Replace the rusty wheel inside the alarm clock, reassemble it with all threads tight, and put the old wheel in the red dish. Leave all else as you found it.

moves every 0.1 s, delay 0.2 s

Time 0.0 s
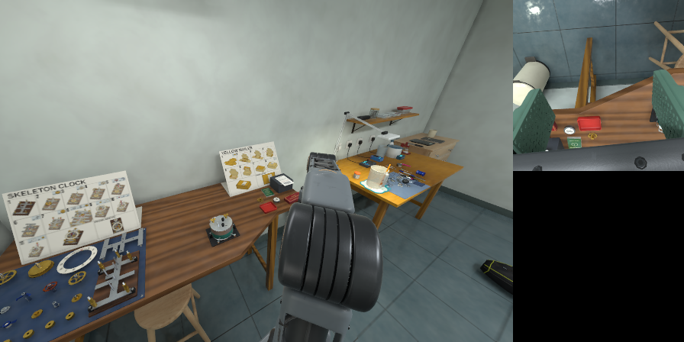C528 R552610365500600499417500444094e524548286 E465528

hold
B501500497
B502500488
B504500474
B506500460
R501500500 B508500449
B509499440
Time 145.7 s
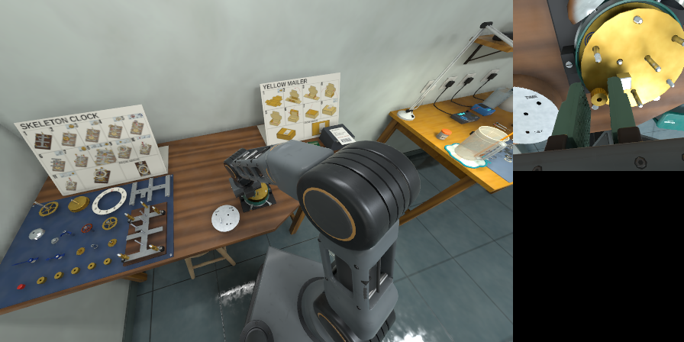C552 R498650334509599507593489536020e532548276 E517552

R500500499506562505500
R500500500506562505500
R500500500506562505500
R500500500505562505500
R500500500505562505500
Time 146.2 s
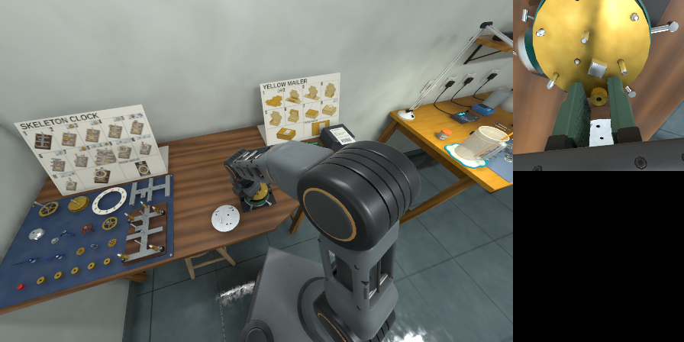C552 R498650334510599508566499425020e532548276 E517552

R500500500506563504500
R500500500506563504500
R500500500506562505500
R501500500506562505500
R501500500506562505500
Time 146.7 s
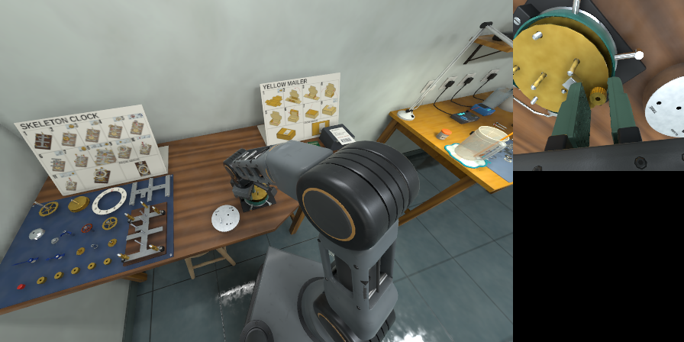C552 R498650334510599507472510405020e532548276 E517552

R500500500506562505500
R500500500505562505500
R500500500505562505500
R500500500505558505500
R500500500504538503500
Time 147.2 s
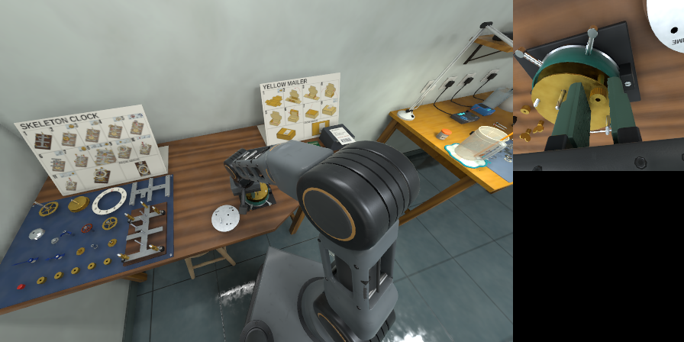C552 R498650334510599507402511485020e532548276 E517552

hold
hold
R500499500500500500500
hold
R500500500
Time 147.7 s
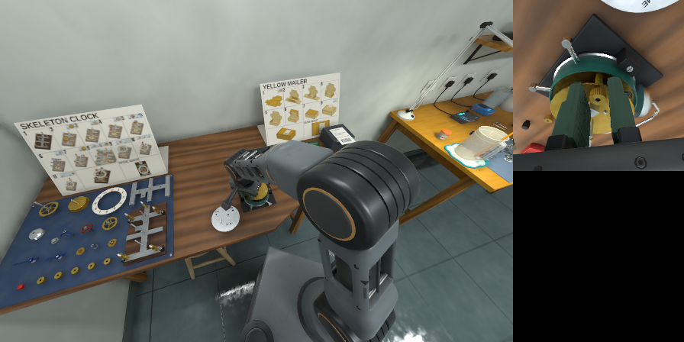C552 R498650334510599507408506540020e532548276 E517552

R500500500500500500480
hold
hold
hold
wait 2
R500500500500496500500
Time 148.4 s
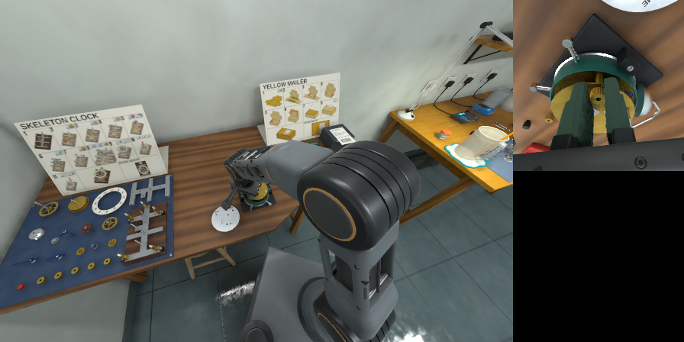C552 R498650334510599507409506540015e532548276 E517552

R500500500498475498500
R500500500495452496500
R500500500494440495500
R500500500494438495500
R500500500495438494500
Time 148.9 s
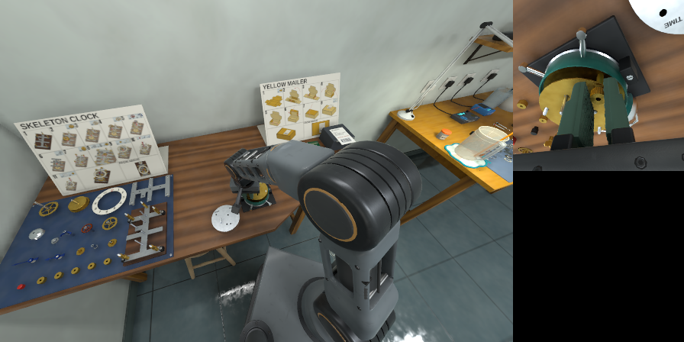C552 R498650334509599507401509496014e532547276 E517552

R500500500495438494500
R500501500495438494500
R500501500494438495500
R500501500494438495500
R500501500494437495500
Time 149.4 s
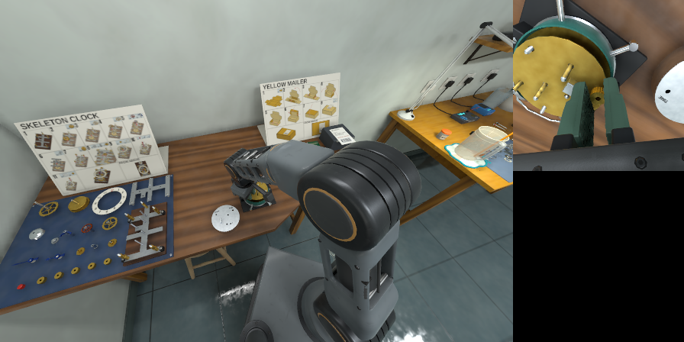C552 R498650334509599507451511413014e532548276 E517552

R500501500495437495500
R500501500494438495500
R500500500494438495500
R500500500494438495500
R500500501494438495500
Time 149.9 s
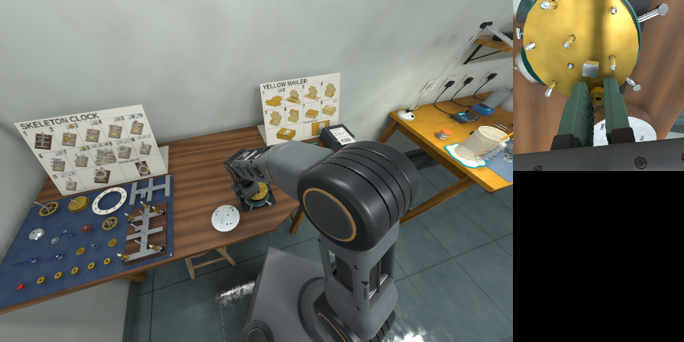C552 R498650334510599507557500418014e532548276 E517552

R500500501494438495500
R500500501494437495500
R500500501495441495510
R500500501497462497506
hold
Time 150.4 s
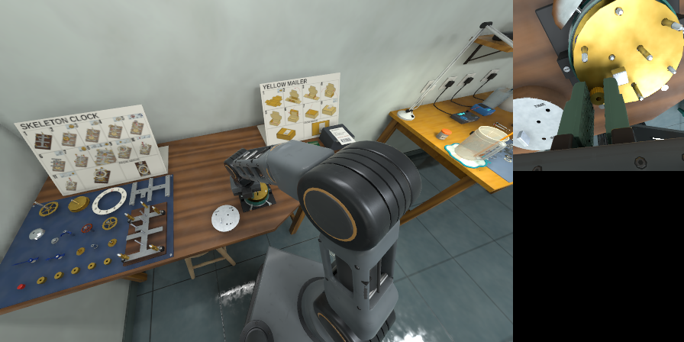C552 R498650334509599507596489527014e532548276 E517552

hold
R500500500500504500500
R500500500502524501500
R500500500504546503500
R500500499505557505500
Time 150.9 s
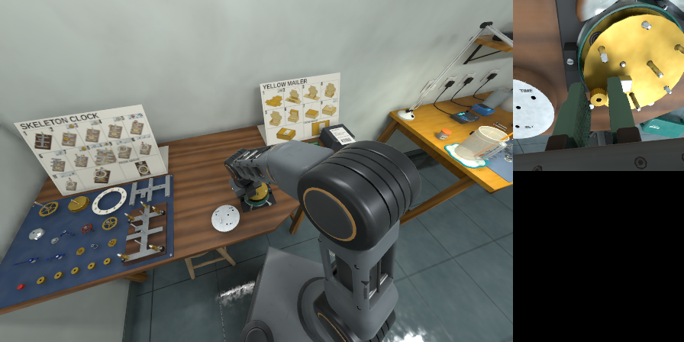C552 R498650334509599507589489543020e532548276 E517552

R500500499504559506500
R501500500503559506500
R500499501503560505500
R500499500503560505500
R500500500503560505500
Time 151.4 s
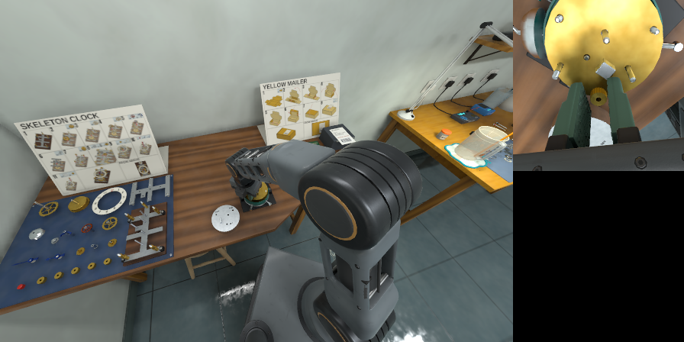C552 R498650334508600506589496455020e532547276 E517552

R501500500502559504500
R500500500501559504500
R500499500501560504500
R500499500501560504500
R500499500501560503500
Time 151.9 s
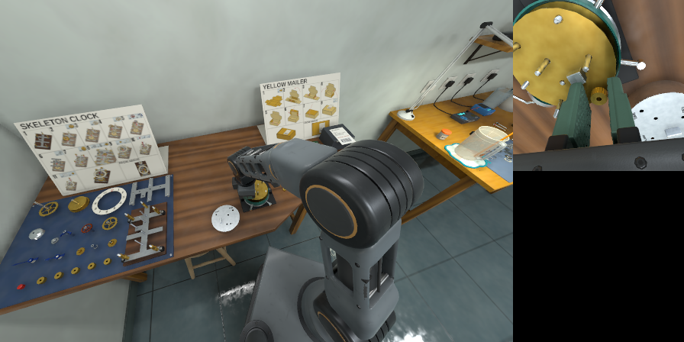C552 R498650334505600503492504400020e533547277 E517552

R500500500501559503500
R500500500500559503500
R500499500500560503500
R500499500499560503500
R500500500499556502480
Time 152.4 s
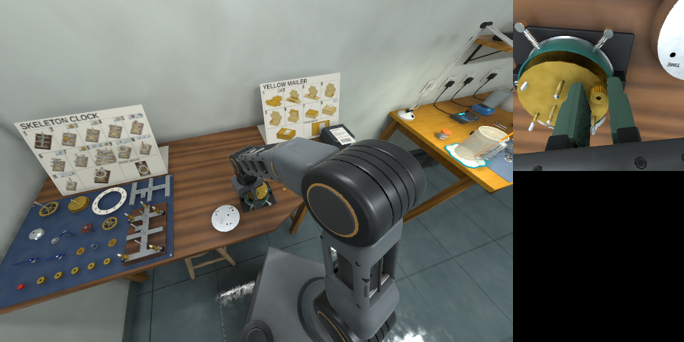C552 R498649334502600502414503450020e533547277 E517552

R501500500499536501500
hold
R500500500500502500500
R500500500
hold
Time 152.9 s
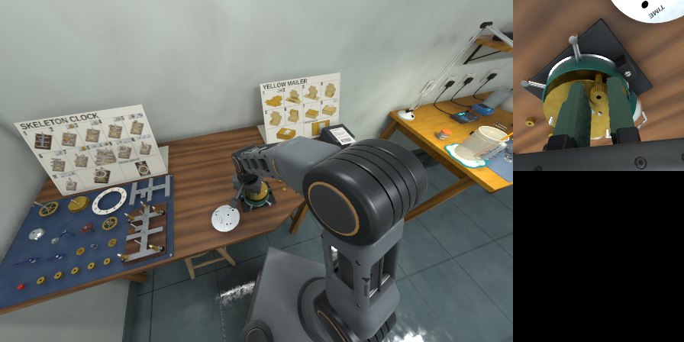C552 R498649334500600500403500522015e534547277 E517552

R500500500500496500500
R500500500500477500500
R500500500500456500500
R500500500500445500500
R500500500500443500500
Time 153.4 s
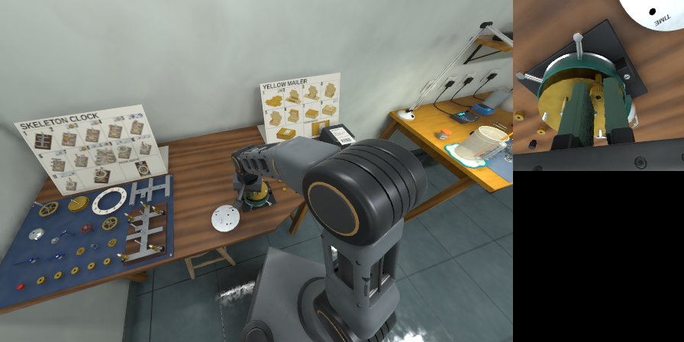C552 R498649334500600500400500501014e534547277 E517552

R500500500501442500500
R500500500501442500500
R501500500500442500500
R501500500500442500500
R501500500500442500500
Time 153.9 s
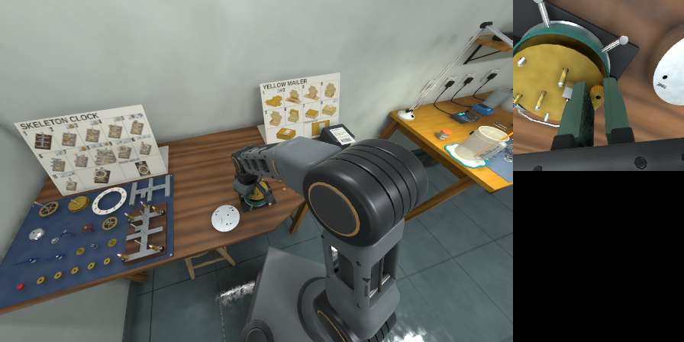C552 R497649334500600500448500415014e534547277 E517552

R501500500501443500500
R501500500501443499500
R501500500501442499500
R501500500501442500500
R501500501501442500500
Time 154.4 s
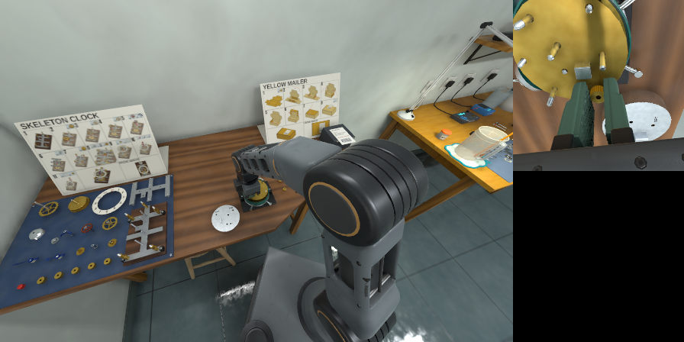C552 R498649334500600500537500407014e534547277 E517552

R500500501501443500500
R500500501501442500500
R500500501501442500500
R500500500501446500500
R500499501500465500500
